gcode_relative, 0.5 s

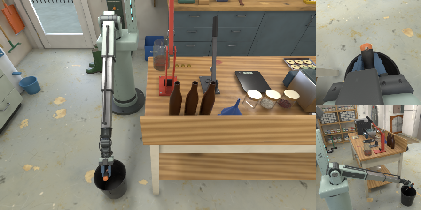R 1095 47 371, 76 3 -65, 8 -100 5, 33. Camera 1597 402 1588, -69 0 -72, 0 100 0

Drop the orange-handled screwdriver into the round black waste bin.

G91 G1 X1.8 Y1.7 Z-61.4 A0.0 B0.0 C0.0 S0.0
